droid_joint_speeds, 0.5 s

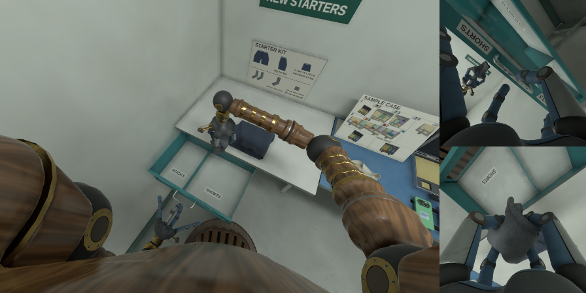R joints 16 57 -83 97 57 -99 89, 587 89 1003, -1 1 -100, 97 -22 -1, 40, tips 0 -30 178, 30 0 178, 0 30 178, -29 0 179. L joints 8 -38 21 70 133 -72 -147, 249 280 736, 94 -34 -5, -5 2 -100, 30, tips 0 25 179, 146 0 158, 0 -24 179, -144 0 159. Torso joints 506. Base. Head 10 58. Camera 101 13 1736, 52 9 -85, 18 -98 0

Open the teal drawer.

[-0.30, 0.05, 0.11, -0.27, 0.01, 0.07, 0.05, 0.79, 0.000, 0.000, 0.000, 0.000, 0.000, 0.000, 0.000, 0.000, 0.000, 0.000, 0.000, 0.000, -0.02, -0.02, 0.04, -0.02, 0.01, -0.05, -0.01, 0.85, 0.000, 0.000, 0.000, 0.000, 0.000, 0.000, 0.000, 0.000, 0.000, 0.000, 0.000, 0.000, -0.002, 0.000, 0.000, 0.000, 0.00, 0.00]
